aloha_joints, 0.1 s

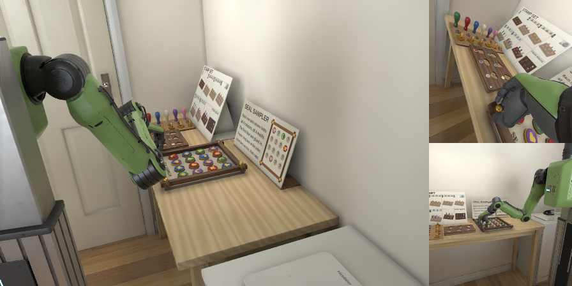R joints 1 27 121 -96 48, 448 -326 46, 0 0 -100, 74 -67 0, 23, tips 15 26 124, 25 65 125, 6 64 125, -11 42 58. Torso joints 688. Base. Camera -773 -412 561, 91 -12 -39, -16 -98 -7
[0.018, 0.464, 2.115, -1.670, 0.841, 0.24, 0.015, 0.026, 0.124, 0.025, 0.065, 0.125, 0.006, 0.064, 0.125, -0.011, 0.042, 0.058, 0.688, 0.000, 0.000, 0.000]

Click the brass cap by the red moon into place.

[0.018, 0.463, 2.116, -1.670, 0.840, 0.26, 0.015, 0.027, 0.125, 0.024, 0.067, 0.125, 0.006, 0.067, 0.125, -0.010, 0.040, 0.064, 0.688, 0.000, 0.000, 0.000]
